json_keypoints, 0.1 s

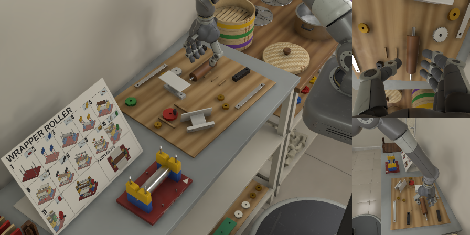R 636 -189 87, -1 0 -100, 97 -22 -1, 49, tips 0 -37 175, 30 36 178, 0 36 178, -30 36 178. Base. Camera -48 1265 1397, 34 -61 -71, -88 -47 -2
{"arm": {"points": [637.0, -189.0, 206.7, 602.3, -180.9, 87.0, 670.0, -196.5, 86.5], "thumb": [0.0, -37.1, 175.4], "index": [30.3, 35.6, 177.7], "middle": [0.0, 35.6, 177.9], "ring": [-30.3, 35.9, 177.9]}, "base": [0.0, 0.0, 0.000]}

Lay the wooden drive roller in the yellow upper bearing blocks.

{"arm": {"points": [637.1, -190.0, 200.3, 601.6, -182.0, 80.3, 672.3, -198.3, 80.3], "thumb": [0.0, -39.1, 175.7], "index": [30.3, 36.8, 177.9], "middle": [0.0, 36.9, 178.1], "ring": [-30.3, 37.2, 178.0]}}
